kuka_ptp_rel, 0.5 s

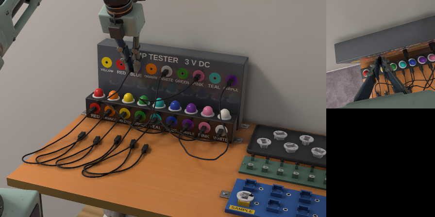R joints 17 54 14 64 -20 40 16, 769 -138 158, 40 -10 -91, -24 -97 0, 11. Torso joints 377. Camera -472 -319 610, 90 7 -42, 9 -100 2

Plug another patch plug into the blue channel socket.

PTP_REL {A1 -0.04, A2 -0.27, A3 -0.11, A4 0.32, A5 0.11, A6 -0.13, A7 0.00}
GRIP(0.2)
